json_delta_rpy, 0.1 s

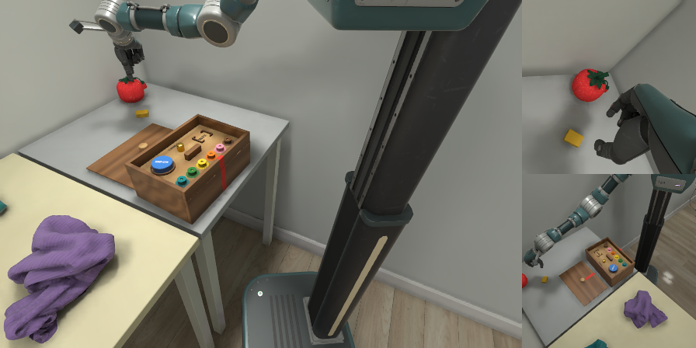R 550 -578 164, -1 1 -100, 21 -98 -1, 25, tips 15 19 124, 15 75 126, 6 44 74, -10 41 66, -21 39 59. Base. Camera 190 375 550, -8 -74 -67, -100 8 3

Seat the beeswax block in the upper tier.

{"arm": {"position": {"x": 0.9, "y": -0.5, "z": -2.9}}}
